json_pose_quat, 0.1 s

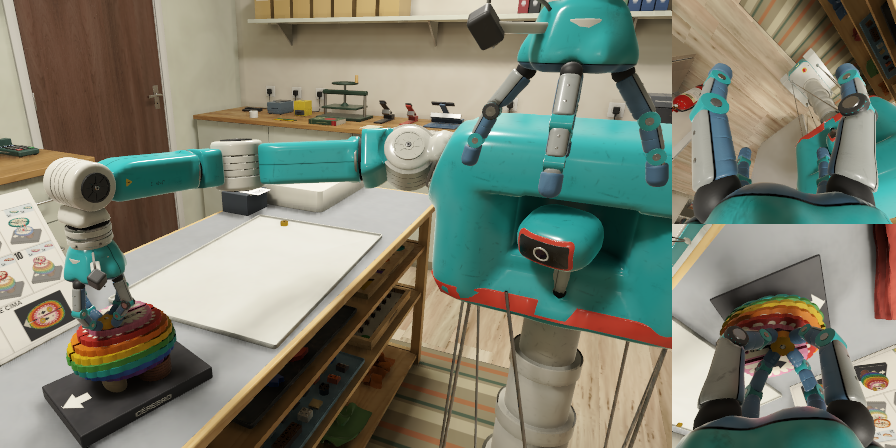R 448 -609 156, -1 0 -100, 17 -99 0, 19, tips 0 -19 121, 17 0 121, 0 13 121, -15 0 120. L 418 -18 457, 0 0 -100, 0 -100 0, 126, tips 0 73 123, 73 0 123, 0 -73 123, -73 0 123. Base. Camera 865 -6 550, -84 -42 -35, -45 89 1
{"right": {"position": [0.448, -0.609, 0.156], "rotation": [0.002, 0.996, 0.084, -0.005], "gripper": 0.019, "thumb": [0.000, -0.019, 0.121], "index": [0.017, 0.000, 0.121], "middle": [0.000, 0.013, 0.121], "ring": [-0.015, 0.000, 0.120]}, "left": {"position": [0.418, -0.018, 0.457], "rotation": [0.002, 1.000, 0.000, 0.000], "gripper": 0.126, "thumb": [0.000, 0.073, 0.123], "index": [0.073, 0.000, 0.123], "middle": [0.000, -0.073, 0.123], "ring": [-0.073, 0.000, 0.123]}, "base": [0.000, 0.000, 0.000]}

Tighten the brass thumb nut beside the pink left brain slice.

{"right": {"position": [0.450, -0.608, 0.157], "rotation": [-0.001, 0.984, -0.177, -0.001], "gripper": 0.003, "thumb": [0.000, 0.008, 0.103], "index": [-0.020, 0.000, 0.091], "middle": [0.000, -0.020, 0.091], "ring": [0.018, 0.000, 0.093]}}
